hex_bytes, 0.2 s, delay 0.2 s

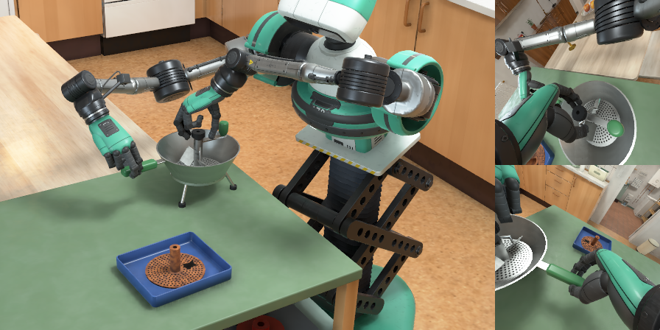R -243 917 1676, 22 96 15, 59 0 -80, 19, tips 15 29 124, 24 62 126, 7 62 125, -10 43 56, -22 42 51. L -91 876 1788, 2 100 0, 100 -1 -10, 43, tips 15 -18 124, 24 -76 126, 7 -75 125, -10 -40 65, -22 -39 58. Base. Camera 1034, 1 47 88, 100 -3 0

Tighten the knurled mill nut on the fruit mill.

800800800800800800F5980F8027FF8008008008008008008008008008008008008008058018018002A7AC47FF7E180080082D7FA80081F800800800800800800800800800800
